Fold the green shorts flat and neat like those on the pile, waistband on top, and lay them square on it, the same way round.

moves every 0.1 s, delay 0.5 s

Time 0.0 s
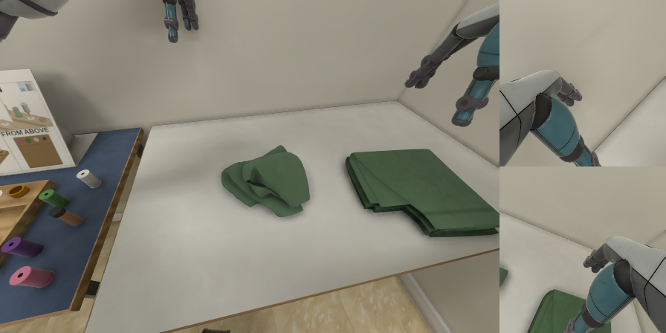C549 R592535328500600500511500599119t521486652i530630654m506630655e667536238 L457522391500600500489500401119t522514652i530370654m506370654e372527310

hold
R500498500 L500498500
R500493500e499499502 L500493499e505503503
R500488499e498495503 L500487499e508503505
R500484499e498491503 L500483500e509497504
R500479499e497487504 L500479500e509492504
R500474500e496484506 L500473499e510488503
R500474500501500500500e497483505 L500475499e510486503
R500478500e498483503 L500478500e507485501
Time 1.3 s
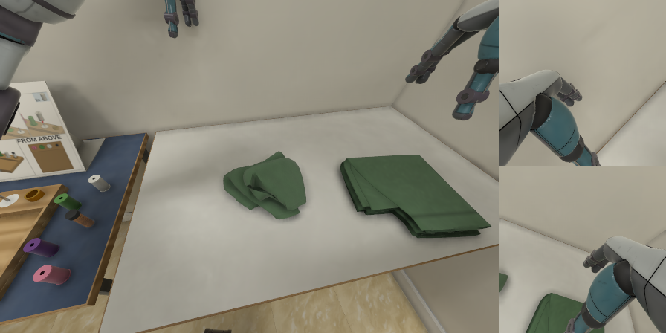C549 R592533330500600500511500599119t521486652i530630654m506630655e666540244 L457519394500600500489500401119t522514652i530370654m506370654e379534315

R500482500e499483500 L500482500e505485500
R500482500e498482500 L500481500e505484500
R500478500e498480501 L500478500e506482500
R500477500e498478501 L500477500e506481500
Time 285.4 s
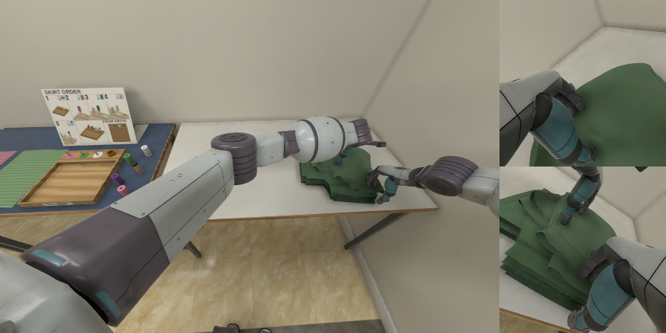C549 R631643343500600492508508599070t521513653i530603655m506603654e672539226 L608644393505600499480500402065t521484653i530398655m506400654e492577326

R500477501t500510499i500493499m500497499 L499478500e495488506
R500474503t500499500i500499500m500499500 L494473499t500502500m500498500e489486509
R500477505499501500500t500505499i500495500m500497500 L487474498500501500500t500506500i500497500m500494500e481489511
R500484509t500496500i500503500m500501500 L478480497501501500500m500495500e470491513
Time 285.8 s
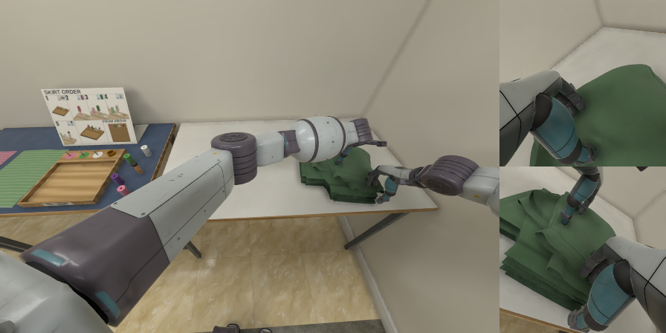C549 R631642343499600491508509599063t522516654i530599655m506599654e672538225 L608643392505600499480500402065t521484653i530398655m506400654e491576326

R501489513499501500500t500498500m500501500 L471487498501501500500e463491514
R502493515499501500500 L467491497500501500500e461494512
R502494515 L467493496499501500500e462498509
R502495516499501500500 L467494496500501500500e462500507
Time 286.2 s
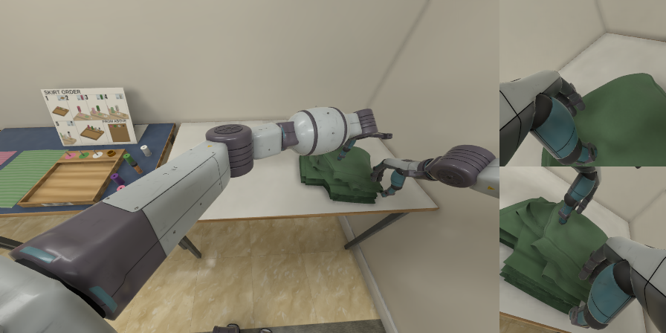C549 R631632344499600491509509599057t521520653i530595654m506597654e672537223 L605632392505600500479501402068t521486653i530397655m506397654e486572330

R502497516 L466495495500501500500e463500506
R501498518499501500500 L466494495500501500500e463500505
R501499519499501500500e496494521 L467493495500501500500e464499503
R499500523498501500500e494493526 L467494494501502500500e463499502
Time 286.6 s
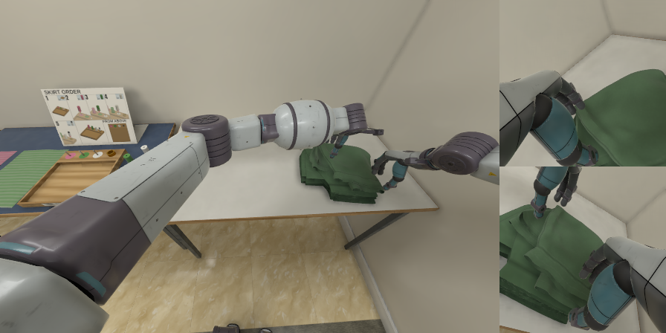C549 R632628350499599490510510599060t521518653i530598654m506598654e672536227 L592627390506600502478503402075t521490653i530395655m506395654e470569335

R498499527498502500500e492494531 L467493494501503500500e462498501
R494500530498502500500e490495535 L469495493501503500500e463499500
R492500533498502500500 L471493493502503499500e466498499
R490500533498502500500 L473494493502503499500e468498498
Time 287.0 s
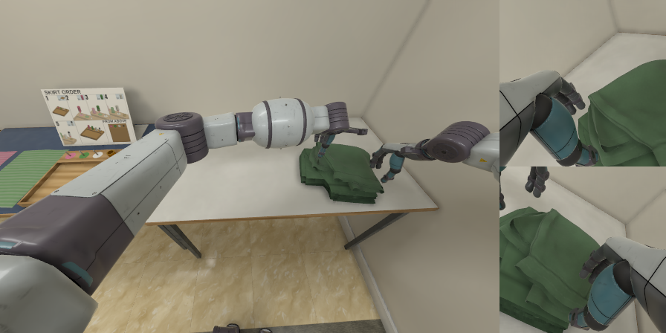C549 R632627357498599488512512599060t521518653i530598654m506598654e670534236 L577625388506600503477504403075t521490653i530395655m506395654e453569337

R489500533499502500500 L474495494501503500500e470498497
R488500532499502499500 L476496494501503500500e472498496
R488500532499502500500 L477496493502503499500e472498495
R487500532499502500500 L476497493502502499500e472498495
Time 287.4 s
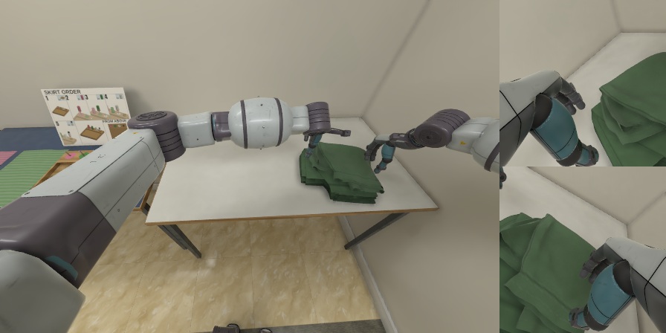C549 R630627370497599484514516598060t521518653i530598654m506598654e666531251 L564621385508600506472508404075t521490653i530395655m506395654e437569337

R486500531499502500500 L474498493501502500500
R486500531499502500500 L473497492501503500500
R486502531499502500500 L473496492502504499500
R485505530499502500500 L472498491502504499500
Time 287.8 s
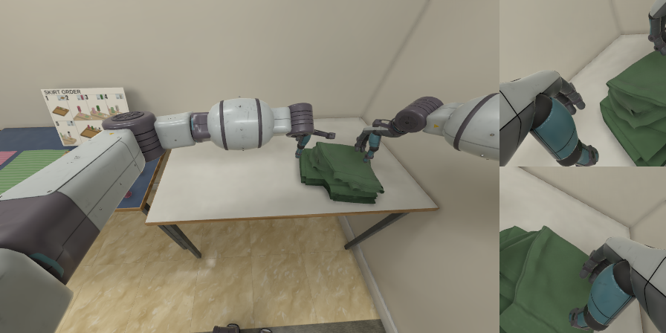C549 R624627384496598482517519597060t521518653i530598654m506598654e659530266 L553619382509599509468512406075t521490653i530395655m506394654e424568335

R484508529499501499500 L472499491502504499500e467496488
R484512527499501499500 L473499491502504499500e467495488
R484514526500501500500 L474498492502504499500e469496487
R485516522500501500500 L476500492501503499500
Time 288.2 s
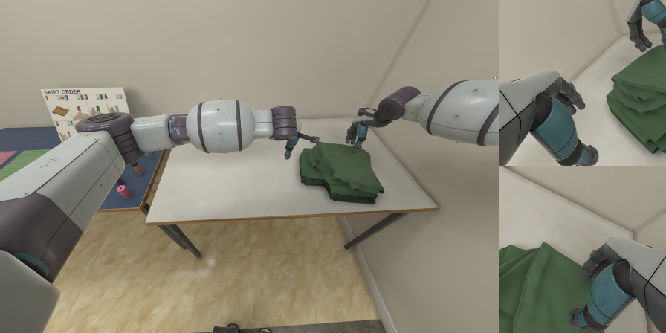C549 R618627398495598479520521596060t521518653i530598654m506598654e650531280 L541618379510599512464515408075t521490653i530395655m506395654e410568331

R487512519500501500500 L480499494501503499500
R491509513 L487500495
R495506508 L492500497500501500500
hold
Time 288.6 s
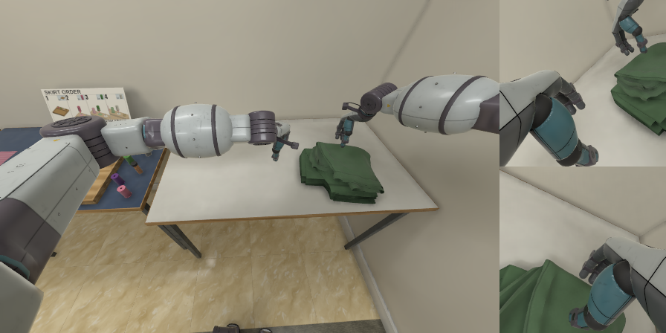C549 R611632410494597477522524595060t521518653i530598654m506598654e640534293 L529617375513598515459519411075t521490653i530395655m506395654e396566326

hold
hold
hold
R500501500499501500500
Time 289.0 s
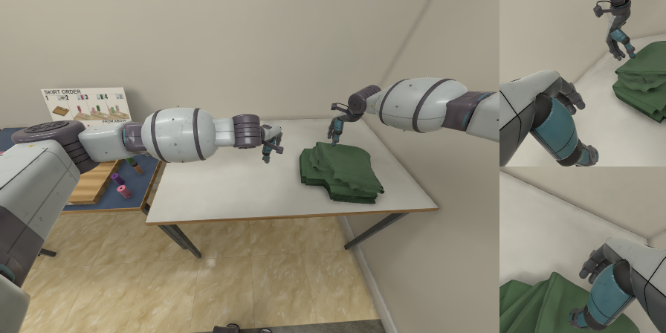C549 R607636416494597477523524594060t521518653i530598654m506598654e634538300 L523617373514598516456521412075t521490653i530395655m506394654e389566322

R500503500
R500506500499500500500
R500509500
R500510500498500501500
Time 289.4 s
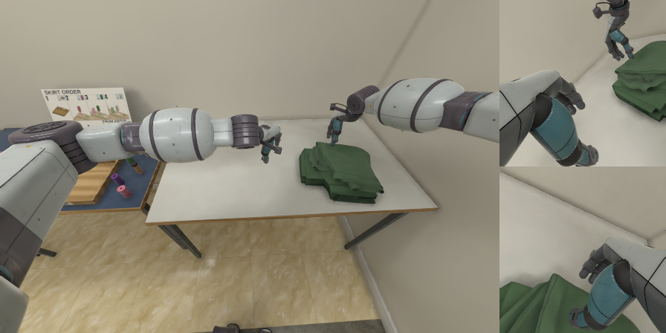C549 R606637416494597477523524594060t521518653i530598654m506598654e633538300 L523617373514598516456520412075t521490653i530395655m506394654e388566322

R500511500497500501500
R499511501
R499512501498500500500
R500511500498500500500
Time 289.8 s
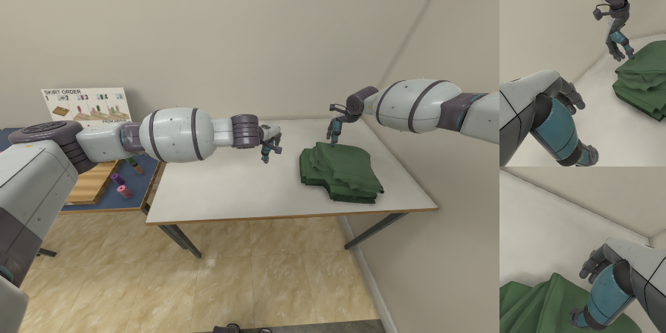C549 R607639416494597475523525594060t521518653i530598654m506598654e632539301 L523617373514598516456520412075t521490653i530395655m506394654e388566322

R500509500
R500506500499500500500
hold
R499501500
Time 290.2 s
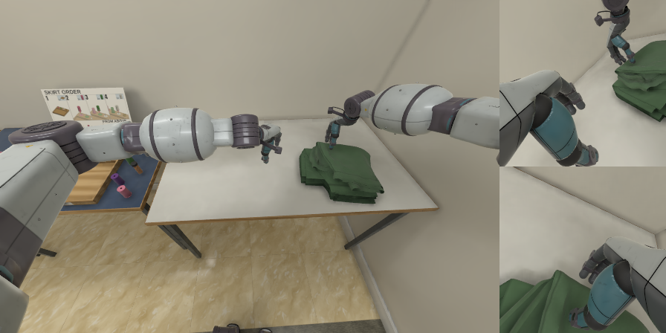C549 R606644416493596472523529593060t521518653i530598654m506598654e630543303 L523617373514598516456520412075t521490653i530395655m506394654e388566322

R500501500
hold
hold
R500500499501500500500t500502500i500498500m500499500
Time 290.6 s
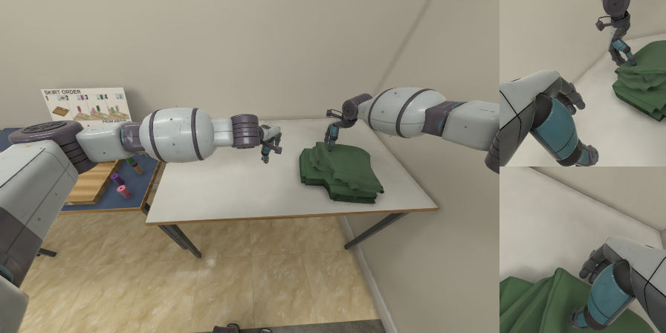C549 R606647416493595470523531592060t521518653i530598654m506598654e628544304 L523617373514598516456520412075t521490653i530395655m506394654e388566322

R499499497t500505500i500495500m500496500
R499499496502500500500t500505500
R499499496502500500500t500505500i500496500m500496500
R499499496502500500500t500504500i500496500m500496500
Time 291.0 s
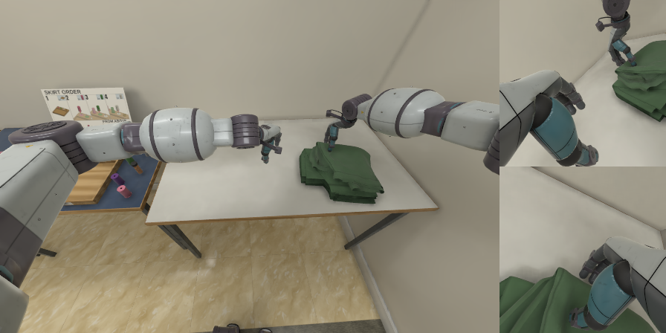C549 R606647416493595470523531592060t521518653i530598654m506598654e628545304 L523617373514598516456520412075t521490653i530395655m506394654e388566322

R499498496502500499500t500504500i500496500m500496500e505493496
R500499496502500499500t500503500i500496500m500496500e505493496
R499498497502500500500t500503500i500496500m500496500
R499500496502500500500t500504500i500496500m500496500
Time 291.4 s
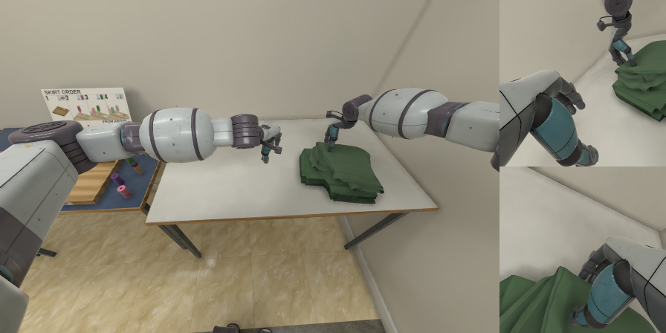C549 R606646415493596472523528593051t521523653i530593654m506594654e631544302 L523617373514598516456520412075t521490653i530395655m506394654e388566322

R499499496503500499500i500496500m500496500
R499499496t500504500i500496500m500496500
R499498496502500500500t500503500i500496500m500496500
R499499496502500500500t500503500i500496500m500496500
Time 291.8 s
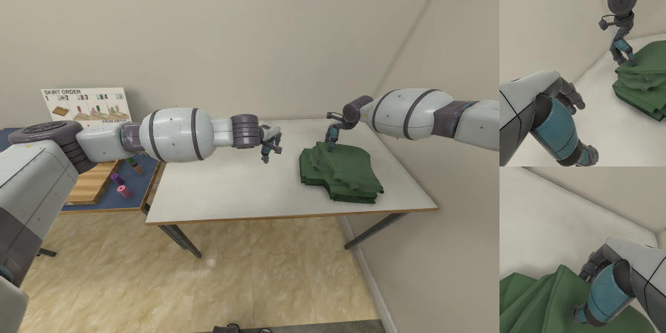C549 R606646413494597475523525594041t521527653i530588654m506589654e633541300 L523617373514598516456520412075t521490653i530395655m506394654e388566322

R499499496503500499500t500504500i500496500m500496500
R499499496t500504500i500495500m500495500
R499500495502500500500t500504500i500495500m500495500
R499500495502500500500t500504500i500495500m500495500
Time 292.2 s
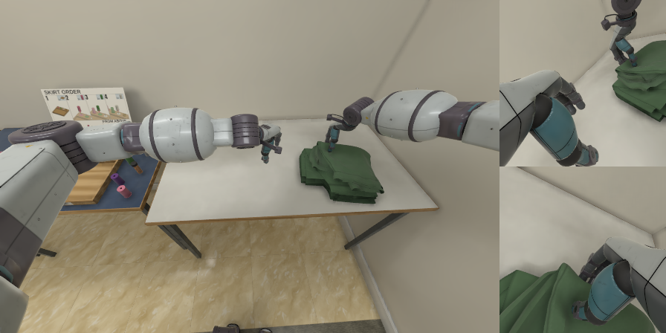C549 R605645412495598479523522595033t521532653i530584654m506585654e635540298 L523617373514598516456520412075t521490653i530395655m506394654e388566322

R499500496502500500500t500504500i500494500m500495500
Rt500504500i500494500m500494500
Rt500504500i500493500m500494500
R500502499t500505500i500492499m500493499
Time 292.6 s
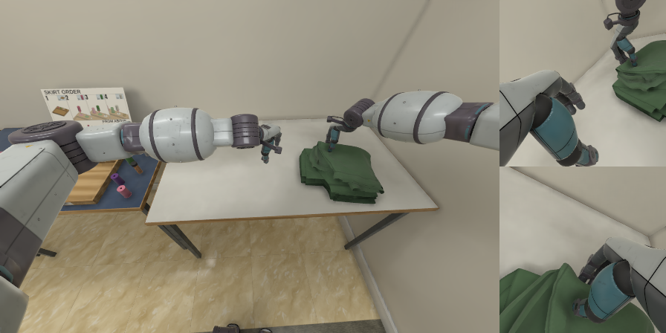C549 R605644410496598483524518596024t521536653i530580655m506580655e638539296 L523617373514598516456520412075t521490653i530395655m506394654e388566322

Rt500505500i500492499m500493499
Rt500505500i500492499m500493499
Rt500506499i500498499m500493499
Rt500505499m500493499
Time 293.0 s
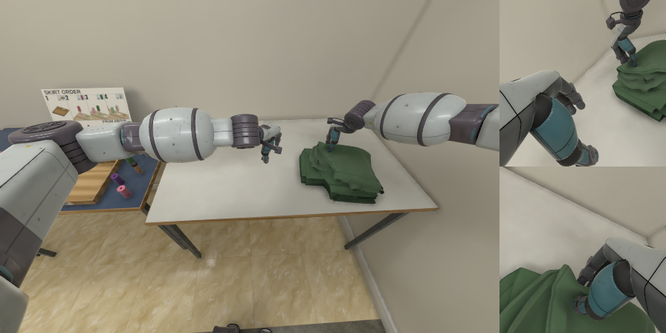C549 R605644410496599485524516596016t521539653i530575656m506576656e639538294 L523617373514598516456520412075t521490653i530395655m506395654e388566322

Rt500508498i499493498m500496498
Rt501517495i499486496m501493496
Rt503526491i499480493m501491495
Rt503527489i499480492m501490495
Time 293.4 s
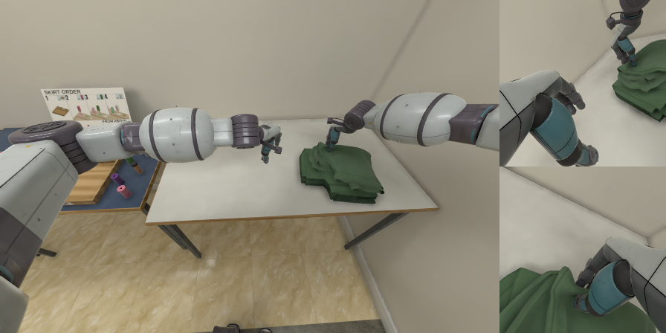C549 R605644410496599485523516596009t522542654i530571656m506571656e639538294 L523617373514598516456520412075t521490653i530395655m506394654e388566322

hold
R500503499
Rt503526490
R500502499
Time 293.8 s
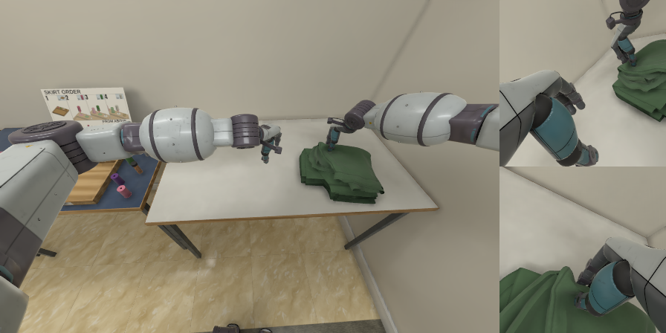C549 R605644410496599485523516596004t522545654i530568655m506569655e639538294 L523617373514598516456520412075t521490653i530395655m506394654e388566322

hold
R500500499500499499500
R499499500
R498498500
R497497500500499500500
R496497500
R495498500500498501500
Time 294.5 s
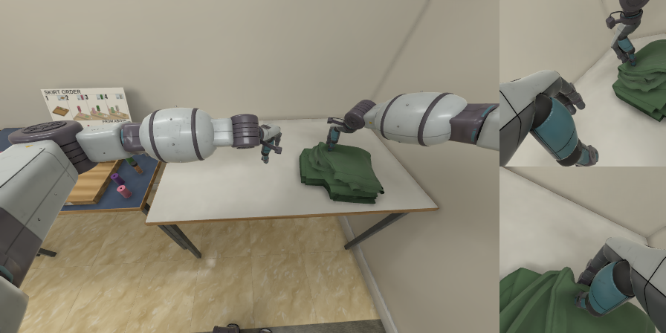C549 R604643410496599485523515596003t521545653i529568655m506569654e639538294 L523617373514598516456520412075t521490653i530395655m506394654e388566322

R494499500
R494499499500498500500
R494499499500497500500
R495499499
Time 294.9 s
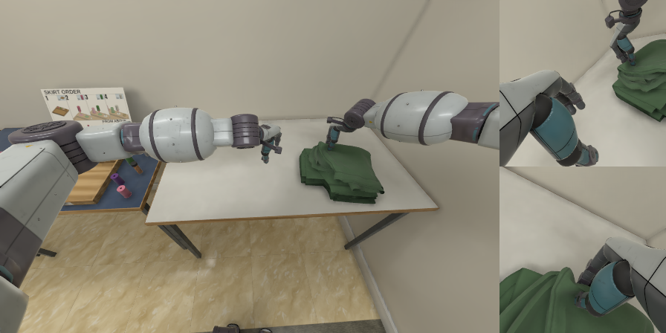C549 R603642409497599485522515596003t521545653i529568655m506568654e639537294 L523617373514598516456520412075t521490653i530395655m506394654e388566322

R495500499500499500500
R494500498500498500500
R494500498
R495500499500499500500
